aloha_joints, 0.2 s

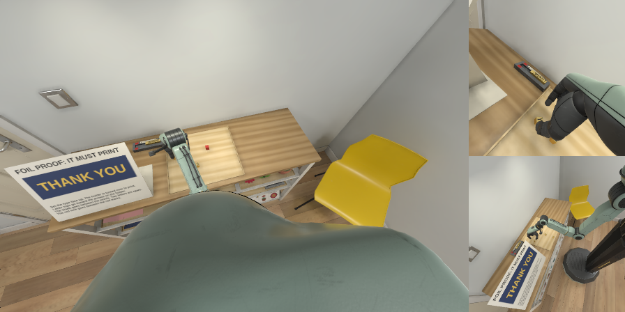R joints -7 15 106 9 -83 2, 646 134 80, -1 16 -99, 98 17 2, 26, tips 20 24 148, 20 88 150, 8 52 89, -13 48 80. Torso joints 686. Base. Camera 94 -24 791, 49 -18 -85, -35 -94 0
[-0.128, 0.260, 1.854, 0.155, -1.446, 0.041, 0.23, 0.020, 0.024, 0.148, 0.020, 0.088, 0.150, 0.008, 0.052, 0.089, -0.013, 0.048, 0.080, 0.686, 0.000, 0.000, 0.000]

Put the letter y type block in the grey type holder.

[-0.141, 0.235, 1.879, 0.104, -1.424, 0.202, 0.23, 0.020, 0.025, 0.148, 0.019, 0.087, 0.150, 0.008, 0.052, 0.089, -0.013, 0.048, 0.080, 0.686, 0.000, 0.000, 0.000]
